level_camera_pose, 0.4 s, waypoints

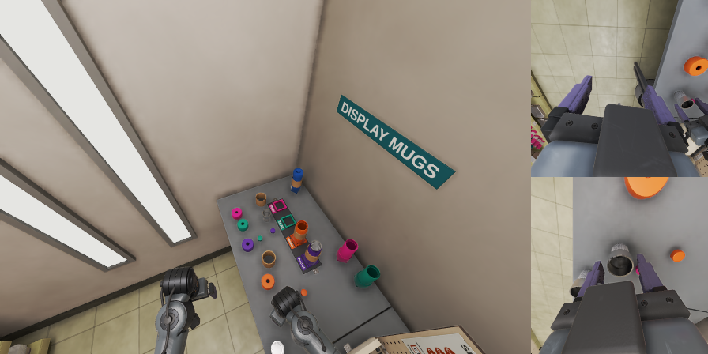R 63 910 115, -1 100 0, 64 0 77, 60. L -231 789 142, 0 100 0, 97 0 25, 94. Base. Head -15 48. Camera 1798, 0 75 67, 100 0 0
R516727279499600500564500577060 L442697285500600500597500525094 B500500500 E500500

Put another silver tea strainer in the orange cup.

R516728279500600500564500577041
